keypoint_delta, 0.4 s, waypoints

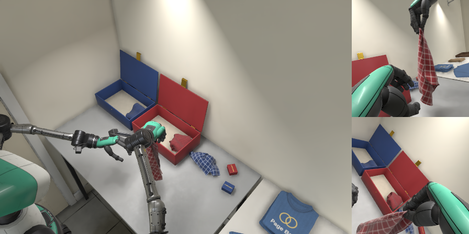R -102 851 682, 6 98 19, 28 -20 94, 0, tips 14 41 125, 22 49 125, 4 48 126, -13 47 122, -27 49 109. L -243 1020 725, 65 68 -34, -76 57 -31, 36, tips 15 -21 124, 21 -72 126, 4 -72 126, -12 -73 122, -28 -75 109. Base. Camera 1205, -1 73 69, 100 1 0

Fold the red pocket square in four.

R506499502497499501494499502t503523491i497488496m501493496r500501500l500500500 L508503508505482478498494486t500499500i500500500m500500500r500500500l500500500 B500500500
